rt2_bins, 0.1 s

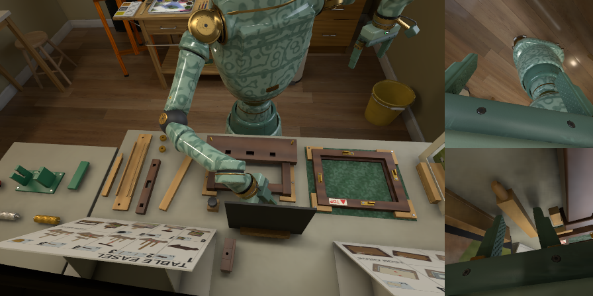R 609 -266 871, 39 42 -82, -74 67 0, 40. L 327 251 1044, 0 0 -100, 0 -100 0, 110. Base. Camera 821 -456 1584, -56 17 -81, 39 92 -8

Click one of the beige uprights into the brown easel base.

0 128 128 128 128 128 128 255 128 128 128 128 128 128 0 128 128 128
